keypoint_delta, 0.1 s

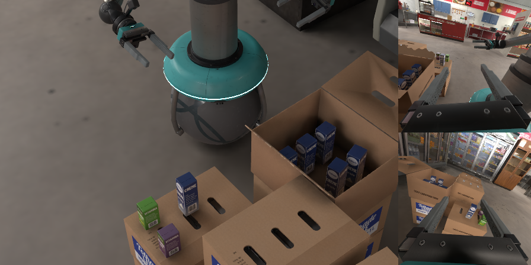R -171 1183 1440, 63 17 -76, -71 -26 -65, 80. L 216 1172 1615, -82 12 -56, -57 -29 77, 80. Camera 1843, -3 72 70, 100 5 0

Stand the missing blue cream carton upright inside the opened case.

hold
